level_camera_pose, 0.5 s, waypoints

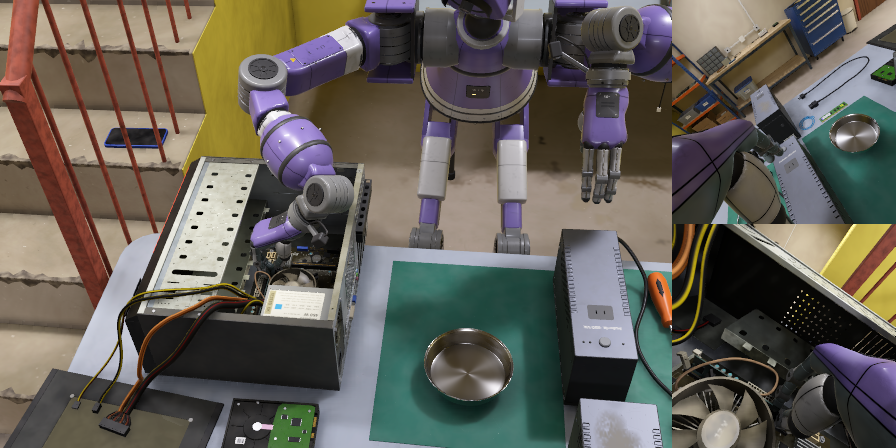R -202 1151 1061, -9 100 -3, -99 -9 15, 0, tips 14 42 124, 24 54 125, 1 54 125, -10 40 62. L 345 885 1001, 0 100 0, 15 0 99, 96, tips 15 12 123, 21 -106 124, 4 -106 125, -13 -107 122. Camera 1194, -5 70 71, 100 7 0
R449788515491600497401491515000t500500500i500500500m500500500r500500500 L586721500500600500515500599096t500500500i500500500m500500500r500500500

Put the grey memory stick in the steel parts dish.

R449785516491600497402491515000t505531484i497486494m505485492r500501495
